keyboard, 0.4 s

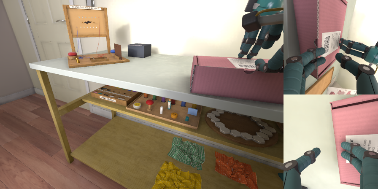R 327 54 444, 2 96 27, -40 26 -88, 44, tips 0 -31 146, 12 30 147, -12 30 147. L 264 40 291, 33 51 80, 13 -86 50, 21, tips 0 19 146, 12 -20 146, -12 -19 146. Base. Head 17 25. Camera 936, 0 43 90, 100 0 0

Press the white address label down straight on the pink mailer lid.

-
